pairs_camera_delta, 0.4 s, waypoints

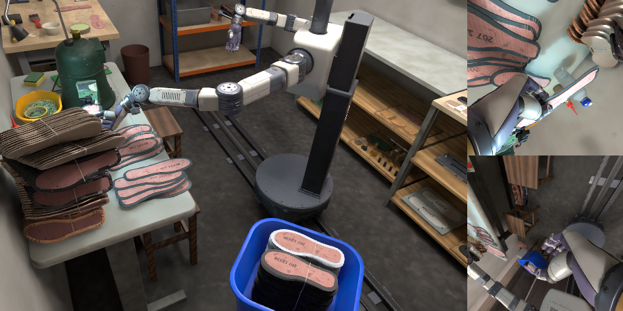R -22 -599 1909, -8 64 -77, -20 74 64, 46, tips 15 16 125, 21 77 126, 4 77 126, -13 78 122, -27 80 109. L -533 -132 1332, -98 -1 -20, 12 -84 -53, 0, tips 15 -35 125, 21 -50 125, 4 -51 123, -12 -46 121, -28 -49 110. Base. Camera 1706, 6 -76 -65

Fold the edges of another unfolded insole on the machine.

R: position x=+0 y=+0 z=+0 grip=-1 thumb thumb_x=+0 thumb_y=+0 thumb_z=+0 index index_x=+0 index_y=+0 index_z=+0 middle middle_x=+0 middle_y=+0 middle_z=+0 ring ring_x=+0 ring_y=+0 ring_z=-1 little little_x=+0 little_y=+0 little_z=+0 | L: position x=+2 y=-4 z=+5 rotation rx=-0.4 ry=+6.3 rz=+5.5 grip=-1 thumb thumb_x=+0 thumb_y=-11 thumb_z=-3 index index_x=+0 index_y=+9 index_z=-3 middle middle_x=+0 middle_y=+0 middle_z=+0 ring ring_x=+1 ring_y=+2 ring_z=-1 little little_x=+0 little_y=-1 little_z=+0 | base forward=+0 left=+0 turn_left=+0.0
